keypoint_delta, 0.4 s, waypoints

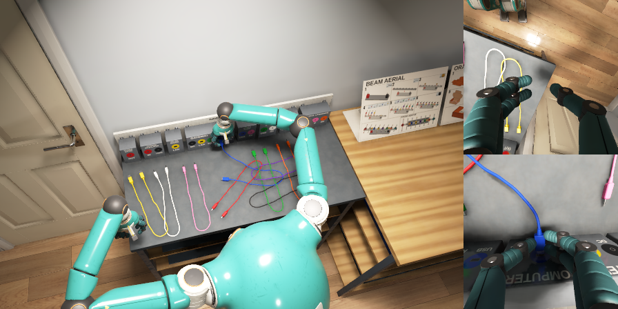R -21 1312 878, -9 99 5, -96 -7 -26, 10, tips 0 -15 145, 12 12 147, -12 12 146. L -335 1237 430, 0 100 1, -85 1 -53, 27, tips 0 23 146, 12 -21 147, -12 -21 147. Base. Camera 1384, 2 85 53, 100 -2 0

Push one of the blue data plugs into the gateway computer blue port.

R498499511490500498510501503t500519491i500483493m500484493 L500500500496500498504500502t500501500i500500500m500500500 B500500500
